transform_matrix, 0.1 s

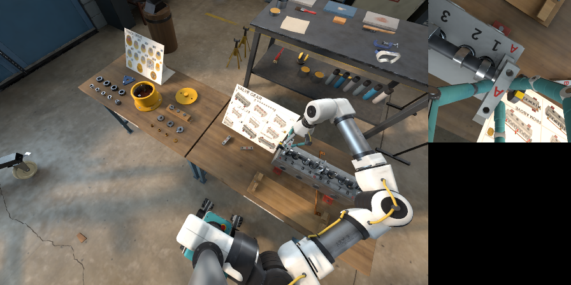R 616 -163 224, -1 -1 -100, 10 99 -1, 24, tips 0 -16 201, 17 10 200, -17 10 200. Base. Camera 97 21 1009, 39 21 -90, 46 -89 -1
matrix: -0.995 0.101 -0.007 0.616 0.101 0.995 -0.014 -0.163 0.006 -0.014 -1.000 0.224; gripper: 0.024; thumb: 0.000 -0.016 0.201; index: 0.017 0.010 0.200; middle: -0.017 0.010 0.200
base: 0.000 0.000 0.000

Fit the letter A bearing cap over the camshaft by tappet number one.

matrix: -0.995 0.101 -0.011 0.616 0.101 0.995 -0.006 -0.163 0.011 -0.007 -1.000 0.217; gripper: 0.009; thumb: 0.000 -0.004 0.197; index: 0.015 0.001 0.198; middle: -0.015 0.002 0.198
